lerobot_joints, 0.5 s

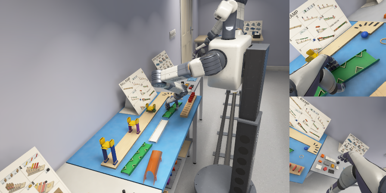R joints -7 146 -40 123 61 9 70, 409 -473 334, 0 0 -100, 100 0 0, 96, tips 15 -12 123, 21 106 124, 4 106 125, -13 107 122, -28 104 102. L joints 71 4 -124 91 -155 66 -55, 468 -68 18, 1 -12 -99, -100 -4 0, 51, tips 15 -12 125, 21 -79 126, 4 -78 126, -12 -78 122, -27 -79 109. Torso joints 791. Base. Camera -291 1254 842, 56 -71 -42, -81 -58 -9
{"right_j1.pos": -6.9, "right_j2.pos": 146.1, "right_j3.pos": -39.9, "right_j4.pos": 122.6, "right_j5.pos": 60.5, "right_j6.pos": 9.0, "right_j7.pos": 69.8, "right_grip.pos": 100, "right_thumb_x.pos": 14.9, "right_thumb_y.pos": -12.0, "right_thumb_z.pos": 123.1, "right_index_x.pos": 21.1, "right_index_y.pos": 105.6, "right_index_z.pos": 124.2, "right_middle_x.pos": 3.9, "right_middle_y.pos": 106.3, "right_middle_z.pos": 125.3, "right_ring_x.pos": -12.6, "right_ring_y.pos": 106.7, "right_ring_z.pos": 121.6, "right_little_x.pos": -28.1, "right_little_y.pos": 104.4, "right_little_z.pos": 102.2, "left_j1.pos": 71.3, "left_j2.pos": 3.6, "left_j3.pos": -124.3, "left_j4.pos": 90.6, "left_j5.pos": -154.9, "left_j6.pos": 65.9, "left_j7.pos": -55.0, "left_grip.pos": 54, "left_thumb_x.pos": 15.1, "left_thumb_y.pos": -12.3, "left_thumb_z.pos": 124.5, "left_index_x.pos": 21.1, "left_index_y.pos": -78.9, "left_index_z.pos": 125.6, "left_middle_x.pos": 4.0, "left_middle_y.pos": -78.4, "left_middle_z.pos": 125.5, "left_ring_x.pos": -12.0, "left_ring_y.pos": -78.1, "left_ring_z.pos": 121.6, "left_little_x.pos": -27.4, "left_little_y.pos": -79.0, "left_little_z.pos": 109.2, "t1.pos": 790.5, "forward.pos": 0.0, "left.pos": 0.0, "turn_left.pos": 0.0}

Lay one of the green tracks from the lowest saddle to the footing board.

{"right_j1.pos": -6.8, "right_j2.pos": 146.1, "right_j3.pos": -39.9, "right_j4.pos": 122.6, "right_j5.pos": 60.5, "right_j6.pos": 9.0, "right_j7.pos": 69.7, "right_grip.pos": 100, "right_thumb_x.pos": 14.9, "right_thumb_y.pos": -12.0, "right_thumb_z.pos": 123.1, "right_index_x.pos": 21.1, "right_index_y.pos": 105.6, "right_index_z.pos": 124.3, "right_middle_x.pos": 3.9, "right_middle_y.pos": 106.3, "right_middle_z.pos": 125.3, "right_ring_x.pos": -12.6, "right_ring_y.pos": 106.7, "right_ring_z.pos": 121.6, "right_little_x.pos": -28.1, "right_little_y.pos": 104.3, "right_little_z.pos": 102.2, "left_j1.pos": 73.3, "left_j2.pos": 4.2, "left_j3.pos": -123.4, "left_j4.pos": 93.0, "left_j5.pos": -153.3, "left_j6.pos": 67.0, "left_j7.pos": -55.6, "left_grip.pos": 35, "left_thumb_x.pos": 17.4, "left_thumb_y.pos": -44.4, "left_thumb_z.pos": 117.4, "left_index_x.pos": 20.1, "left_index_y.pos": -63.5, "left_index_z.pos": 122.5, "left_middle_x.pos": 3.9, "left_middle_y.pos": -70.2, "left_middle_z.pos": 123.2, "left_ring_x.pos": -12.1, "left_ring_y.pos": -72.5, "left_ring_z.pos": 120.7, "left_little_x.pos": -27.2, "left_little_y.pos": -75.9, "left_little_z.pos": 109.2, "t1.pos": 790.6, "forward.pos": 0.0, "left.pos": 0.0, "turn_left.pos": 0.0}
